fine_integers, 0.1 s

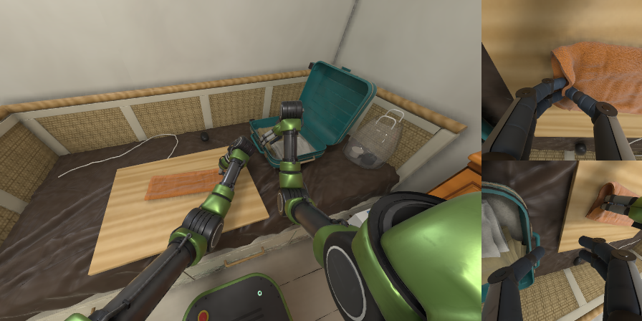R 668 -350 194, 29 42 -86, -27 90 35, 52, tips 0 -35 145, 12 34 147, -12 34 147. L 634 -133 59, 19 -4 -98, 14 99 -1, 0, tips 0 11 145, 12 -2 146, -12 -3 146. Base. Head -18 46. Camera 111 -27 722, 66 -21 -72, -31 -95 0
66840,-35006,19381,-2928,27230,5676,5189,0,-3502,14541,1151,3385,14672,-1151,3408,14665,63425,-13251,5870,2085,29440,-349,0,0,1083,14451,1152,-223,14601,-1152,-339,14636,0,0,0,-3131,8031

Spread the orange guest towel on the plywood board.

66834,-35002,19388,-2929,27228,5681,5204,0,-3520,14540,1152,3396,14665,-1151,3422,14659,63284,-13964,4864,2010,29594,199,0,0,-1666,12852,1151,1847,13423,-1152,1869,13344,-3,20,-4,-3127,8031
